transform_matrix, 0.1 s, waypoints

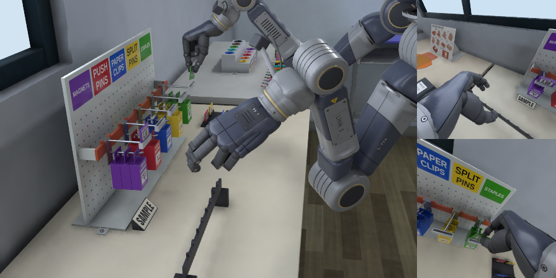R 624 -159 1042, 13 17 -98, 98 -19 10, 0, tips 16 39 124, 17 52 126, 6 45 63, -10 43 56, -22 42 51. L 452 370 1033, 45 -35 -82, -62 -79 0, 59, tips 15 -10 124, 24 -84 125, 6 -84 126, -10 -40 66, -22 -39 59. Base. Camera 283 1089 1388, 22 -89 -40, -97 -22 -3
right matrix: 0.165 0.978 0.128 0.624 0.967 -0.186 0.174 -0.159 0.194 0.095 -0.976 1.042; gripper: 0.000; thumb: 0.016 0.039 0.124; index: 0.017 0.052 0.126; middle: 0.006 0.045 0.063; ring: -0.010 0.043 0.056; little: -0.022 0.042 0.051
left matrix: 0.645 -0.618 0.450 0.452 -0.508 -0.787 -0.352 0.370 0.571 -0.002 -0.821 1.033; gripper: 0.059; thumb: 0.015 -0.010 0.124; index: 0.024 -0.084 0.125; middle: 0.006 -0.084 0.126; ring: -0.010 -0.040 0.066; little: -0.022 -0.039 0.059
base: 0.000 0.000 0.000

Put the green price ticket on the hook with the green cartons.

right matrix: 0.160 0.983 0.084 0.626 0.971 -0.173 0.163 -0.158 0.175 0.056 -0.983 1.035; thumb: 0.017 0.048 0.121; index: 0.018 0.043 0.122; ring: -0.010 0.042 0.056
left matrix: 0.648 -0.614 0.450 0.452 -0.505 -0.789 -0.350 0.370 0.570 -0.001 -0.821 1.032; index: 0.024 -0.083 0.125; ring: -0.010 -0.040 0.065; little: -0.021 -0.039 0.059
